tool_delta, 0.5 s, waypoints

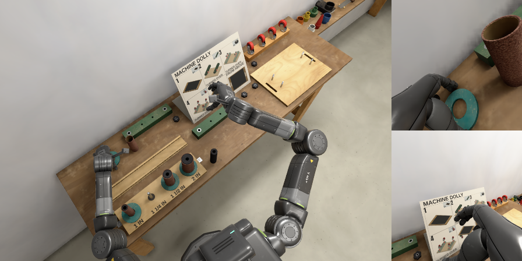R 38 889 614, -52 82 24, 18 -17 97, 74, tips 15 2 124, 24 91 125, 6 91 125, -10 40 66, -22 39 60. L -444 1186 472, -1 100 1, 52 2 -86, 96, tips 15 9 124, 24 -102 125, 6 -102 125, -10 -41 66, -21 -39 60. Base. Camera 1200, -2 89 46, 100 3 0

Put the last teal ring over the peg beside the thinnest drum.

R500500500500500500501t500499500i500500500m500500500r500500500l500500500 L500500501500500500476t500487500i500511499m500513500r500500500l501500500 B500500500
